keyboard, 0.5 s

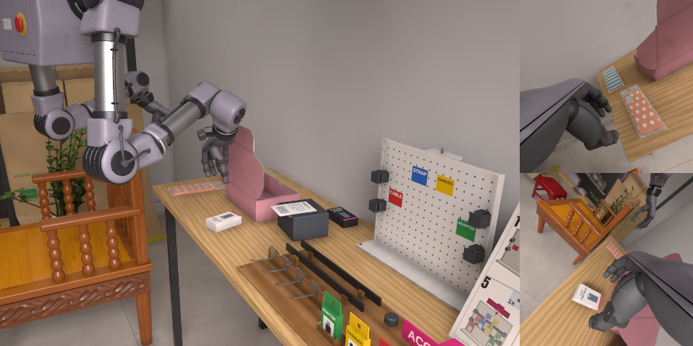R -116 410 1231, 14 99 2, -52 6 85, 74, tips 15 2 124, 25 91 126, 5 91 125, -15 92 122, -37 91 108. L -339 403 1633, 1 99 -14, -87 -5 -49, 35, tips 15 -22 124, 23 -71 125, 5 -71 125, -13 -72 122, -33 -72 109. Base. Camera 588, 0 31 95, 100 0 0

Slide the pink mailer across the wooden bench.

R> a1 f79 w42 k1 q7 j6 x1 L> x1
